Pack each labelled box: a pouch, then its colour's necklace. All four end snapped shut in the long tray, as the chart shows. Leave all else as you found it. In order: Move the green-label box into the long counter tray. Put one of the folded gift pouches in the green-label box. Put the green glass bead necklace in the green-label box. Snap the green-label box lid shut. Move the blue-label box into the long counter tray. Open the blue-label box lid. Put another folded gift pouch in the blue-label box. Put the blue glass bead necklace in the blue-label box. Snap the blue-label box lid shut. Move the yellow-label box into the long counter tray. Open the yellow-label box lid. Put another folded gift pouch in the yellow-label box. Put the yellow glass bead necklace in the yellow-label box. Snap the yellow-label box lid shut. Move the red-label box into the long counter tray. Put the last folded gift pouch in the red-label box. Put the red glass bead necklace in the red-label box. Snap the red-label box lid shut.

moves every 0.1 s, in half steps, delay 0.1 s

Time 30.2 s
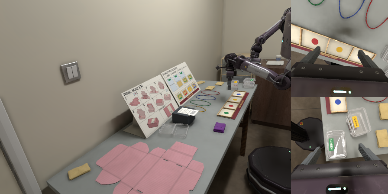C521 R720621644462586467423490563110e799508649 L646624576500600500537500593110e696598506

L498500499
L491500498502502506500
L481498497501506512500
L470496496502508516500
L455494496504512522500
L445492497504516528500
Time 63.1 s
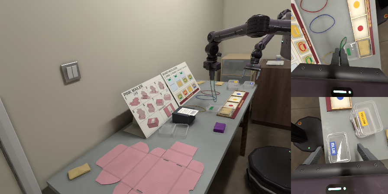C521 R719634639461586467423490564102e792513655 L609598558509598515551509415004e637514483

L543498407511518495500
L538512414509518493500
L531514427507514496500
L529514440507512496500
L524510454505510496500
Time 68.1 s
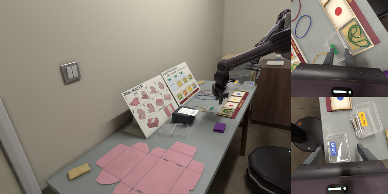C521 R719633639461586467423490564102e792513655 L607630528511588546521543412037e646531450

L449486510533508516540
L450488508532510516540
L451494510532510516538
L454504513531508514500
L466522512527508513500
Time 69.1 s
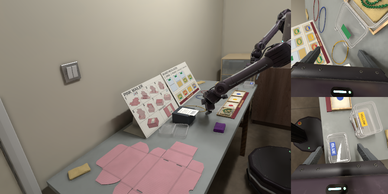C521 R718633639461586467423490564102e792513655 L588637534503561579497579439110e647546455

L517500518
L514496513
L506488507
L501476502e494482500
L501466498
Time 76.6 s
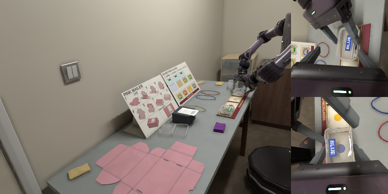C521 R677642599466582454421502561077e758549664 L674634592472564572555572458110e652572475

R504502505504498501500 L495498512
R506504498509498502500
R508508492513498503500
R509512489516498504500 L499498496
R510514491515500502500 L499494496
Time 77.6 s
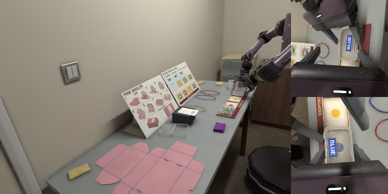C521 R677645600462586466422489561078e758550664 L674634593473564572555572457110e652572476

hold
R501500498
hold
R501498498500500500500 L499496498
hold
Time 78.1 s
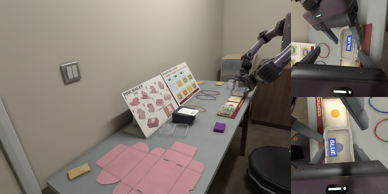C521 R677644600461586466422490562078e758550664 L674634594472564572555572457110e652572477

hold
hold
R501500498502500499524
hold
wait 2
R501500498
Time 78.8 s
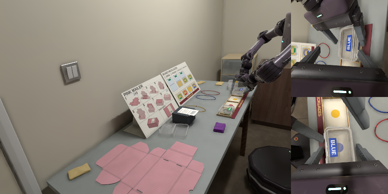C521 R677644600461586465422490562095e758550664 L673634594472563572555572458110e652572476

hold
hold
R514478506502498499500 L501494498
R534446517502496499500 L499486498
R541442528 L496474499
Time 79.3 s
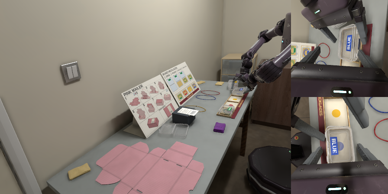C521 R679641601462586466422490561102e759549664 L673633594472563572555572458110e652572476

R538460533 L493464504
R531472537 L484458511
R529476538499500498476 L477454515
R516474550 L469456521
R494470568499498498500 L463460525
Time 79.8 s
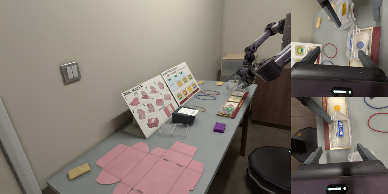C521 R688631611463586466421490561102e772535664 L669623597472563572555572458110e651570475

R480474583499496496500 L457466531
R475486588 L452476536e491492526
R473494591497498497500 L448488537e490492530
R474498592497498497500 L450500537500500500460e494496531
R476498592499498496500 L453514517491502498460e495496526
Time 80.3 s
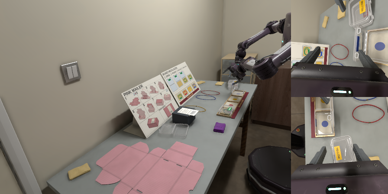C521 R683627633466586463420493559078e774532664 L657617606472563572555572458110e649568480

R476498592499496498500 L459522489478506494460e492490523
R476500592499496498500 L462528469469510492500
R474500592499498496500 L463530465464510491500
R475504590499498496500 L461528465464510491460
R475508590499498496500 L463528465464510491460
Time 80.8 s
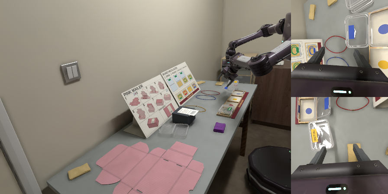C521 R676627659469587461418497557078e764537666 L645623604480579559555558441085e647565487

R480522583499498496500 L463528465464510491460
R483540567499498498500 L463528465464510491460
R490550544499498498500 L463526463464510491460
R496548524 L463526463464510491462
R500532508 L463524463465510493500
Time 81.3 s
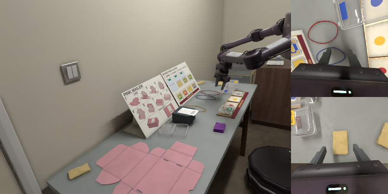C521 R670637680473586457416500555078e743545665 L633632594493596527552527419040e644559499

R504512499 L464524462465510493500e506458579
R503500497 L465522464471508494500e507456577
L462518469478504496500e515476562
L473512477487502497500
L490504488496502499500
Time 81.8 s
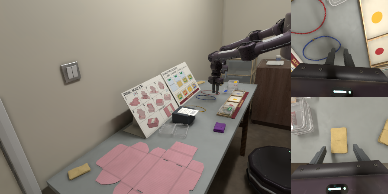C521 R670640681473587458416500555078e740547664 L624638586499600502547502412024e646550516

hold
L503498495
hold
hold
hold
R502498493
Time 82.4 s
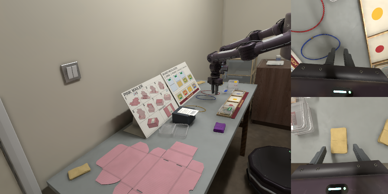C521 R670640681473587458416500555078e740547664 L622639585500600500546500411024e646550518

R504498493
hold
hold
R501502498
R506520498500506500500
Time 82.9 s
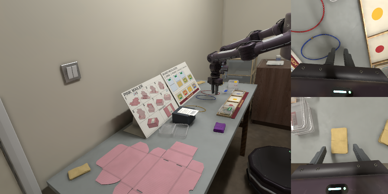C521 R670640681473587458416500555078e741547664 L622639585500600500546500411024e646550518

R508540498500512500500e495514495
R508542498
R505532496
R503518495
hold
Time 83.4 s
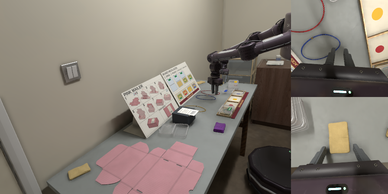C521 R671650681471586459419500559078e739550662 L622639585500600500546500411024e646550518

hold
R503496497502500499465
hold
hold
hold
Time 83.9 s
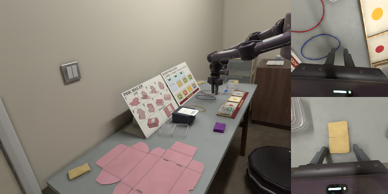C521 R671650681471587460419500559078e739551662 L622639585500600500546500411024e646550518

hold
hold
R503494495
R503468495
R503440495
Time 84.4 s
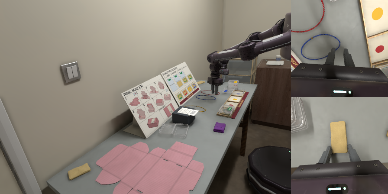C521 R672649681471587460419500559046e739551662 L622639585500600500546500411024e646550518

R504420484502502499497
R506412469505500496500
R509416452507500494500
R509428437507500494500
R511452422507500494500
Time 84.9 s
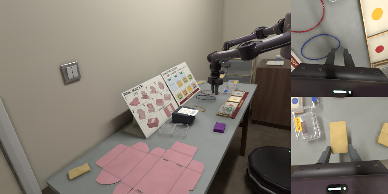C521 R673628674473589464420500560049e753541666 L622639585500600500546500411024e646550518

R514476409507500494500
R516492402507500494500
R516498400507500494500
R516500400507500496500
R516500400507500496500
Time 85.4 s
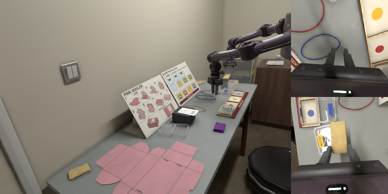C521 R676624649478593471420500560045e762537666 L622639585500600500546500411024e646550518

R516500402507500494500
R516500402507500494500
R516502400507500494500e463516500
R516504402507500494500
R514512409507500494500
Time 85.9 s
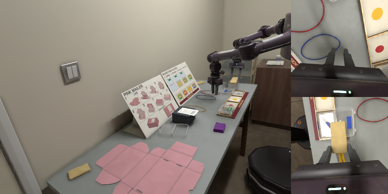C521 R680624622483596478420500561046e759540666 L622639585500600500546500411024e646550518

R515524419507500494500
R511532443
R505534467502500499500
R504522486502500499500
R503506495
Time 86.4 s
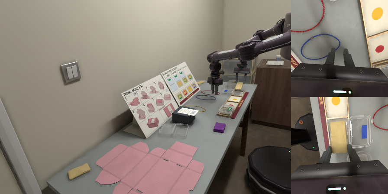C521 R683632607487597482421500561046e749548664 L622639585500600500546500411024e646550518

hold
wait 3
R500498500
hold
R500498500
hold
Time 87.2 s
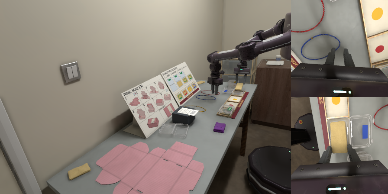C521 R682632607487597482420500561046e748548664 L622639585500600500546500411024e646550518

hold
hold
R500512500 L503516497
R500526500 L504534499
R499538498 L504544501
R498540494 L506542500
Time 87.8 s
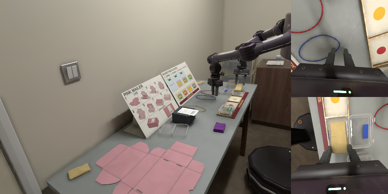C521 R682635607487597482420500561046e748549664 L623643585500600500546500411024e648552519

R494530487 L506536498
R491516484 L503524497
R494506487 L503512495
hold
hold
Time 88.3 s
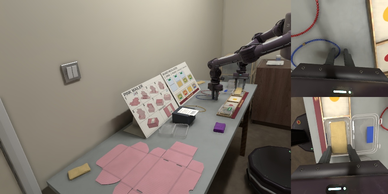C521 R680642605487597482420500561046e745553662 L623651586500600500546500411024e650555522

R502498499500500500525 L501498498500500500476
hold
hold
hold
hold
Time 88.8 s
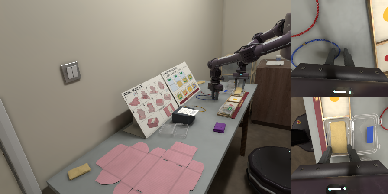C521 R681642605487597482420500561046e745553662 L623651586500600500546500411024e651555522

hold
hold
hold
R501494498
R501466498
R501436504501500502531 L501496498
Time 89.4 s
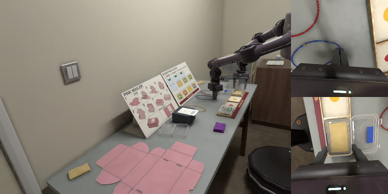C521 R680642605487597482420500561071e745553662 L623651586500600500546500411003e651555522

R502430531494494508500 L500478500
R505440561488490516500 L499458502
R507456583485488519500 L497440505502502499500
R507472592483486521500 L495428505503502497500
R505484592485486521500 L493416506505504496500
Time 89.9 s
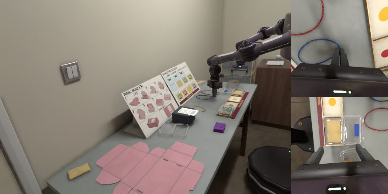C521 R681627615480595475418497557093e761541666 L622646587500600500546500411003e649552521

R505494586486488518500 L496406507507504496500e479446491
R503500572489492513500 L503398503507504494500e477426486
R506506550494496508500 L510396499507504494500e479422483
R505506526 L520398497509506493500e480422479
L528400494509506493500e484420473
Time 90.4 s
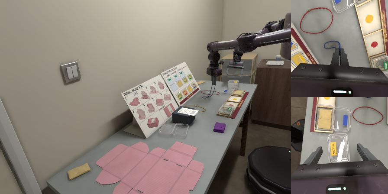C521 R682625639468586461413490548102e773532665 L622618589504600507542505409003e642536515

L538404496507504494500e494416479
L552414500507504494500e500424484
L574438511509506495500e503440489
L591468520509506495500e508450498
L598494524507504494500e507482509
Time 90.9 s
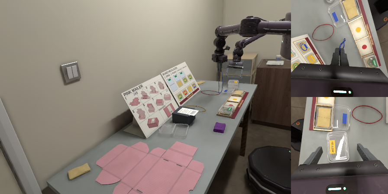C521 R683625640468586461413490548102e773532665 L635594590509599514538510408003e640515508

L601506528509504493500e502512514
L601512528509506493500e501520518
L594512525509506495500
L586510524507504496500
L576508520507504496500
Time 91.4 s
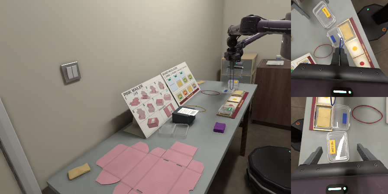C521 R683626640468586461413490548102e773532665 L661596598515597521534514407003e641515511

L565506517505504496500
L551506513503502497500
L538504508503502497500
L524502504
L513500501
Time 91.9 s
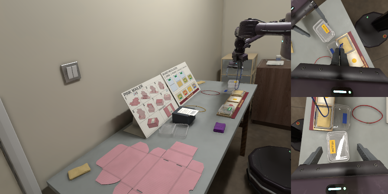C521 R683626640468586461413490548102e773532665 L677598603518595524532517407003e642519516

hold
hold
hold
hold
hold
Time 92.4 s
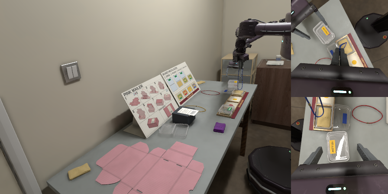C521 R683626640468586461413490548102e773532665 L679598603519595524532517407003e642520517

L501520496
L498542494
L495554491
L494556487
L491558482
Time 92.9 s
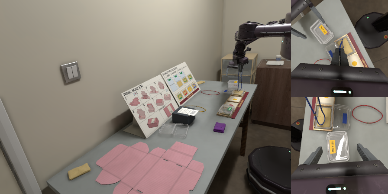C521 R683626640468586461413490548102e773532665 L678606603519595524532517407003e642524517

L488556479e495526491
L488554480e498522492
L489556484e499526498
L488558493e503528503
L489558499
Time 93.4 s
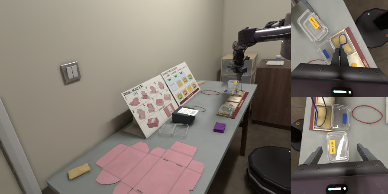C521 R683626640468586461413490548102e773533665 L675622598519595524532517407003e641531514

L497556505
L505558509
R501498498 L513554515
L519550515
L520542513
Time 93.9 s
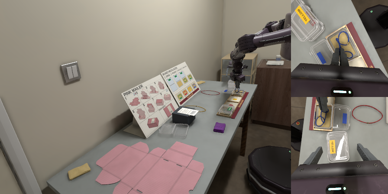C521 R683626640468586461413490548102e773533665 L675638601519595524532517407003e644540519

L515532510502500501516
L510516506
hold
hold
hold
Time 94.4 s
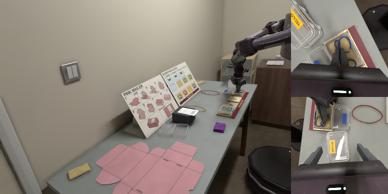C521 R683626640468586461413490548102e773533665 L678645604519595525532518407003e647545522

hold
L501496496
L495476491
L492454486
L489440482e485464483
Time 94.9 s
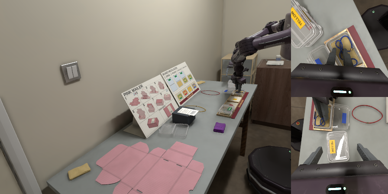C521 R683626640468586461413490548102e773533665 L677642603518595525532518407019e646544521

L491440482e486460485
L495462489
hold
hold
hold
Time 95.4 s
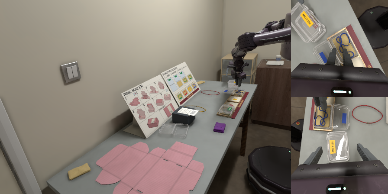C521 R683626640468586461413490548102e773533665 L675632600519595525532518407019e643537517

L478494502512504507540
L457490508527508513540
L446488507531510514540
L448488508531510514540
L447486511532510516540
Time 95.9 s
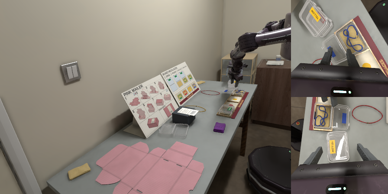C521 R683626640468586461413490548102e773533665 L666631602512590541524537410048e640537509

L449486510532510516540
L449486510533510516540
L451488510533510514527
L451494510531510514500e499514467
L453502511531510514500e502518477
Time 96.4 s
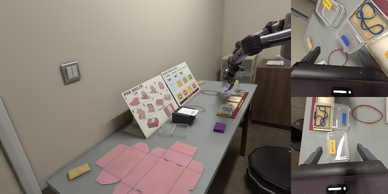C521 R683626640468586461413490548102e773533665 L652628606506576565508565424110e637539495

L465522510529508513500
L477540508524506512500
L490544507515504508500
L501542504
L511526509
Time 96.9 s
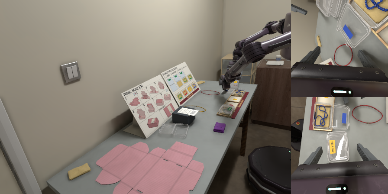C521 R683626640468586461413490548102e773532665 L644636609504562579497579438110e639548492

L517508516
L515498517
L511496511
L506486507
L502476501
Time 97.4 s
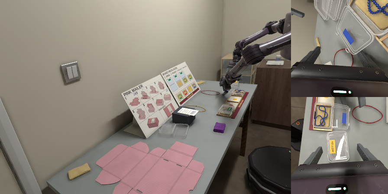C521 R683626640468586461413490548102e773532665 L648638613503562579497579438110e640551496

L501466496
L505460495
L514456490e491472490
L520456484
L527460478
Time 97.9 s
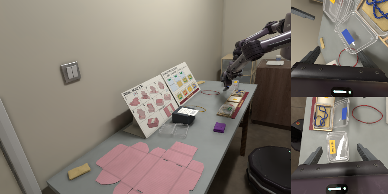C521 R683626640468586461413490548102e773532665 L649628612503562579497579438110e639546493

L532466474
L538476471
L541486468
L541498468
L538504473e501502489
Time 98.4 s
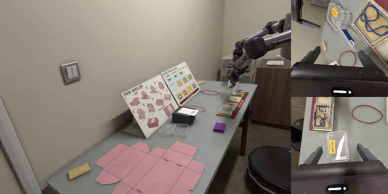C521 R683626640468586461413490548102e773532665 L659622605503562579497579438110e637542486

L522504483
hold
L501500498
L501500498
hold
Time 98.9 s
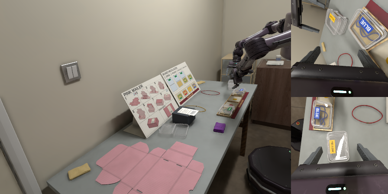C521 R683626640468586461413490548102e773532665 L662622602503562579497579438110e638542484

hold
hold
hold
R498516492 L532498502
R497534488 L566500504
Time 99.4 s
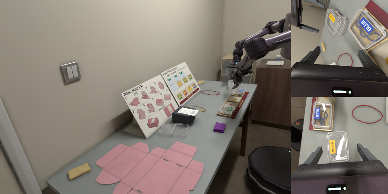C521 R682626640468586461413490548102e773532665 L663623602503562579497579438110e638542484

R499544490 L586504509
R499542496 L586508509e507526540
R501536498 L564522505
R501526496500500500460 L535534500
R499512496500500500460 L514530498
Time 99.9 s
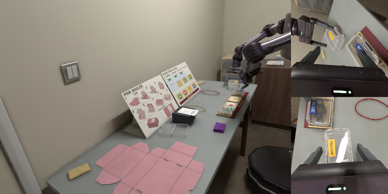C521 R682636639468586461413490548102e769537665 L682625604503562579497579438110e639549492

R499502498501500502460 L503518497
R501498498 L501512498
R503498497500500500460 L502512499
R501498498500500500460 L502510499
R500498500500500500490 L502506499
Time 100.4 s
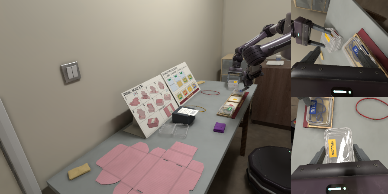C521 R682638638468586461413490548078e768538665 L683630604503562579497579438109e641552493

R500498500500500500490 L501492498
R501494498500500500490 L498474494
R501476496 L486456479
R500454494 L478450465
R498446486 L482468472e492472471
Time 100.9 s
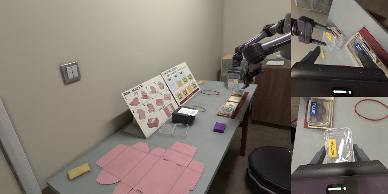C521 R682636638468586460413490548078e769537665 L682625603503562578497578438110e639549490

R495450483 L495488489e496486495
R497470490
hold
hold
hold
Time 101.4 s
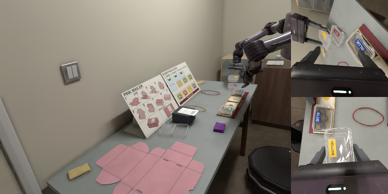C521 R681627636468586461413490548078e771534665 L680622600503562579497579438110e638545487

hold
R501498496
R501498496 L501500496
R499498496 L499500496
R499498496
